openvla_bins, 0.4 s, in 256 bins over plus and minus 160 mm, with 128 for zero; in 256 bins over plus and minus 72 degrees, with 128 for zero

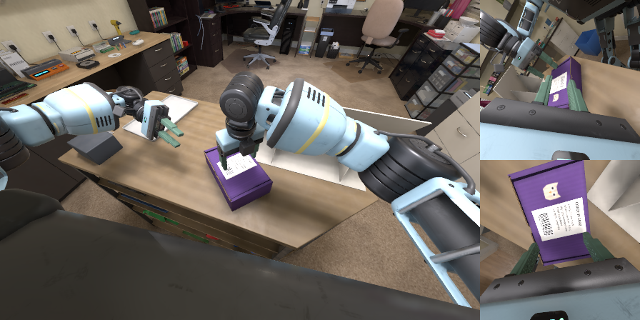R -3 -2 476, -3 56 83, 88 -37 29, 86. L -190 -65 482, 78 60 -17, -44 72 53, 30. Base. Head 12 51. Camera 502, 0 -63 -78

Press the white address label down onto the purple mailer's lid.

165 152 80 150 118 136 198 128 128 128 128 128 128 70 128 128 128 128 128
